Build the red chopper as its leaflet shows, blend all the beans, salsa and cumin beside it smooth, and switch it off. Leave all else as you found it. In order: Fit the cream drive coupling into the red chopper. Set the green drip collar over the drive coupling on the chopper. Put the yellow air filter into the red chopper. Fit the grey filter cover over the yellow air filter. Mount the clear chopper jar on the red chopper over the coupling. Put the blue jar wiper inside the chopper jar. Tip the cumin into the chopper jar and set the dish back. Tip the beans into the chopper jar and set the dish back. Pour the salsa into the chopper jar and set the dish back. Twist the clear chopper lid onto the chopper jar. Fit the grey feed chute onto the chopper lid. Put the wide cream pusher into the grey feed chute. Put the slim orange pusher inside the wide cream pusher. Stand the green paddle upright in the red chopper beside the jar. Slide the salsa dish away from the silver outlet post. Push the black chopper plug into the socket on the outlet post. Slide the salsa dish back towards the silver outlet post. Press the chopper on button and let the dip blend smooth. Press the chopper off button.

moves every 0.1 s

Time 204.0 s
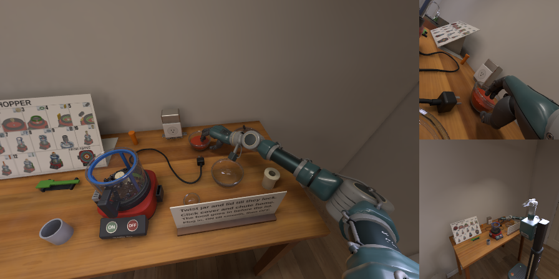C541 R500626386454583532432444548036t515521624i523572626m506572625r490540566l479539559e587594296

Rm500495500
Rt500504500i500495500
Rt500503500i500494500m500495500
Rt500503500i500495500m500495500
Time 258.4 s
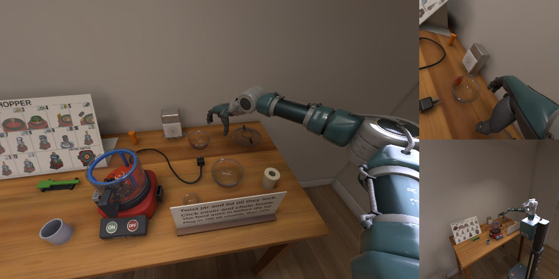C541 R512607392491599508438488578080t515499624i524594625m506594625r490540566l479539560e586556308

R523495512489519489500
R524499511492522493500
R523503511497526497500e496490501
R524506511500528499500
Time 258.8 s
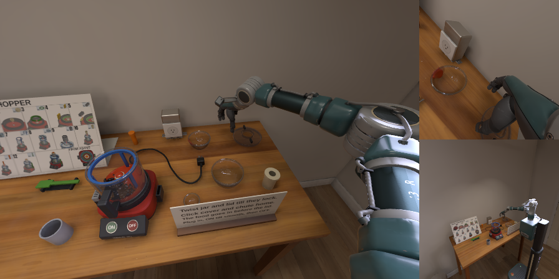C541 R522607397500600500466500594080t515499624i524594625m506594625r490540566l479539560e582550310

R524508510501529500500
R525510511500529500500
R526512511500528500500
R526513512500528500500
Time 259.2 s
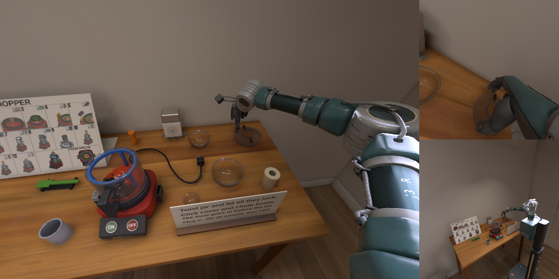C542 R533612402500600500504500600080t515499624i524594625m506594625r490540566l479539560e582550312

R526512511500528500500e489502506
R526512511500529500500
R525511511501528500500
R523511510501526500500
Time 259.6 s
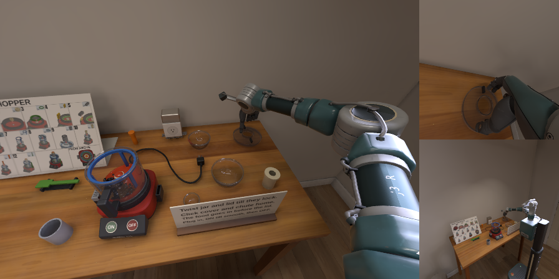C542 R544617407500600500542500591080t515499624i524594625m506594625r490540566l479539560e578552314

R520509509500522499500
R514506506500516499500
R508503503500510500500
R503501500
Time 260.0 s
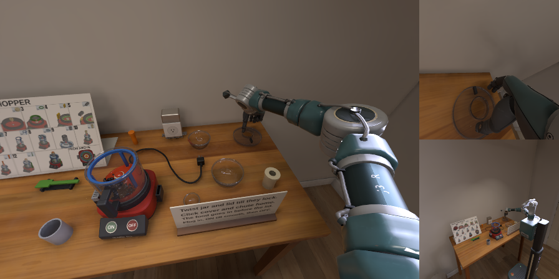C542 R549619409500600500559500581080t515499624i524594625m506594625r490540566l479539560e573554316

hold
hold
R499499499
hold
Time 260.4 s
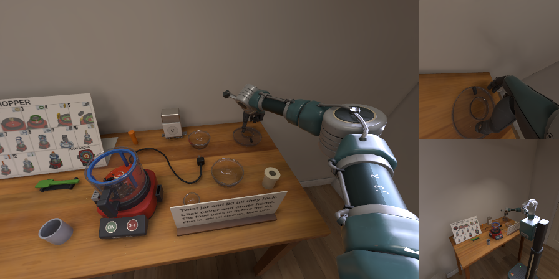C542 R549620409500600500560500580080t515499624i524594625m506594625r490540566l479539560e573554316

hold
hold
hold
hold
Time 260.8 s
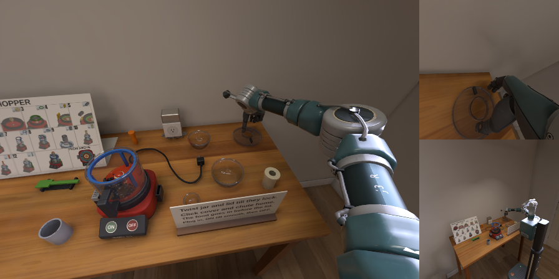C542 R549620409500600500560500580080t515499624i524594625m506594625r490540566l479539560e573554316

hold
hold
hold
hold
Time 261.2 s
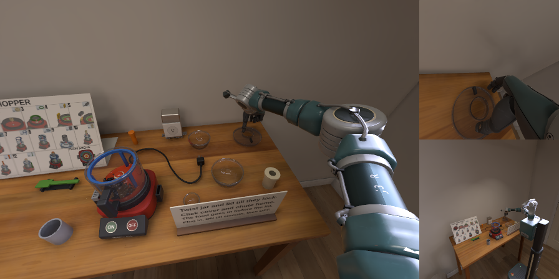C542 R549620409500600500560500580080t515499624i524594625m506594625r490540566l479539560e573554316

hold
hold
hold
hold
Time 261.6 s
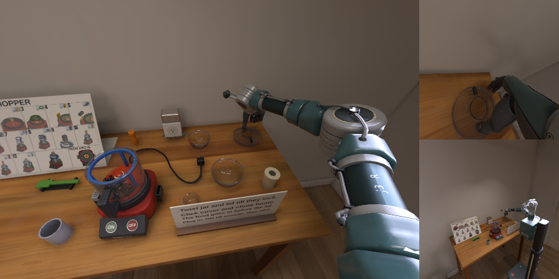C542 R549620409500600500560500580080t515499624i524594625m506594625r490540566l479539560e573554316

hold
hold
hold
hold
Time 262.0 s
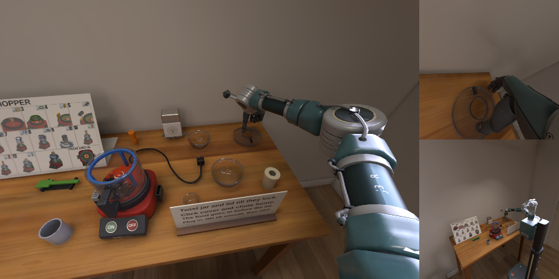C542 R549620409500600500560500580080t515499624i524594625m506594625r490540566l479539560e573554316

hold
hold
hold
hold
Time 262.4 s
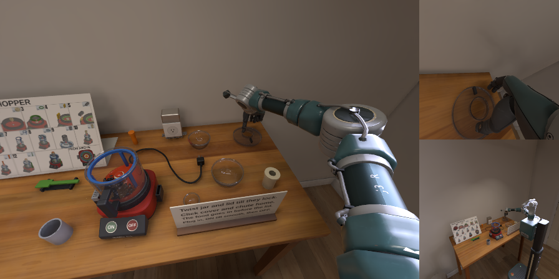C542 R549620409500600500560500580080t515499624i524594625m506594625r490540566l479539560e573554316

hold
hold
hold
hold
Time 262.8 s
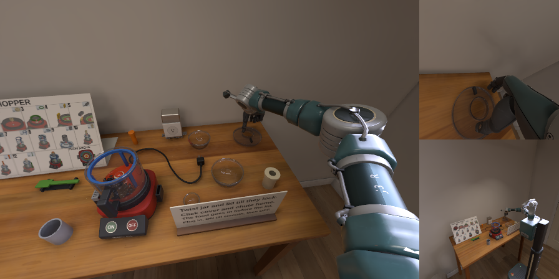C542 R549620409500600500560500580080t515499624i524594625m506594625r490540566l479539560e573554316

hold
hold
hold
hold
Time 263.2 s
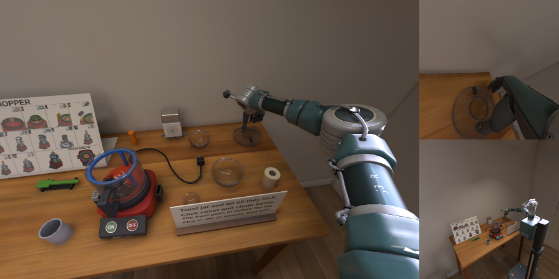C542 R549620409500600500560500580080t515499624i524594625m506594625r490540566l479539560e573554316

hold
hold
hold
hold
